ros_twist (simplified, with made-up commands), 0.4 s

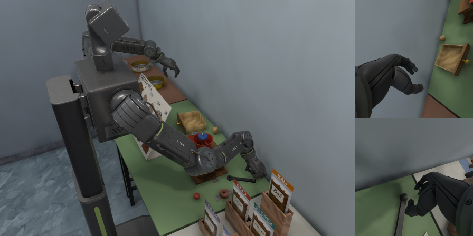R 578 -232 46, -6 12 -99, 48 -87 -14, 17, tips 14 18 90, 14 61 92, 6 36 62, -8 34 56, -18 33 50. L 473 419 290, 16 25 -95, -84 54 0, 35, tips 13 -15 104, 20 -63 105, 6 -63 105, -8 -34 56, -18 -33 50. Base. Camera -107 -988 1058, 32 75 -57, 91 -42 -5

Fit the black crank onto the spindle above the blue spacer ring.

right_twist: {linear: {x: -0.001, y: -0.001, z: 0.002}, angular: {x: 0.02, y: 0.00, z: 0.02}}
right_gripper: {position: 0.018}
right_thumb: {thumb_x: 0.000, thumb_y: 0.000, thumb_z: 0.000}
right_index: {index_x: 0.000, index_y: 0.000, index_z: 0.000}
right_middle: {middle_x: 0.000, middle_y: 0.000, middle_z: 0.000}
right_ring: {ring_x: 0.000, ring_y: 0.000, ring_z: 0.000}
right_little: {little_x: 0.000, little_y: 0.000, little_z: 0.000}
left_twist: {linear: {x: 0.000, y: 0.000, z: 0.000}, angular: {x: 0.00, y: 0.00, z: 0.00}}
left_gripper: {position: 0.035}
left_thumb: {thumb_x: 0.000, thumb_y: 0.000, thumb_z: 0.000}
left_index: {index_x: 0.000, index_y: 0.000, index_z: 0.000}
left_middle: {middle_x: 0.000, middle_y: 0.000, middle_z: 0.000}
left_ring: {ring_x: 0.000, ring_y: 0.000, ring_z: 0.000}
left_little: {little_x: 0.000, little_y: 0.000, little_z: 0.000}
cmd_vel: {linear: {x: 0.000, y: 0.000}, angular: {z: 0.000}}
